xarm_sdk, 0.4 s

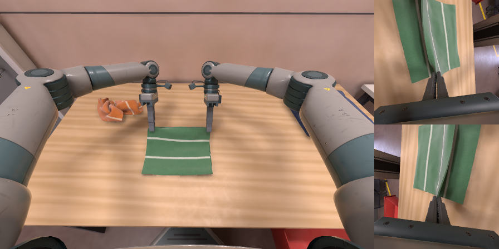R 571 -102 874, -55 1 -83, 83 -1 -55, 3. L 575 164 874, -55 1 -84, -84 1 55, 4. Base. Head 0 50. Camera 134 0 1433, 64 0 -77, 0 -100 0
right.set_servo_cartesian([570.6, -102.3, 874.0, -146.6, -0.2, 89.2])
right.set_gripper_position(18)
left.set_servo_cartesian([575.0, 163.6, 874.5, 146.7, 0.1, -90.7])
left.set_gripper_position(28)
base.move(0.0, 0.0, 0.0)
head.move(-0.1, 50.1)

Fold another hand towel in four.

right.set_servo_cartesian([600.6, -103.0, 841.6, -145.2, -0.2, 89.2])
right.set_gripper_position(10)
left.set_servo_cartesian([605.0, 163.0, 842.6, 145.2, 0.0, -90.7])
left.set_gripper_position(0)
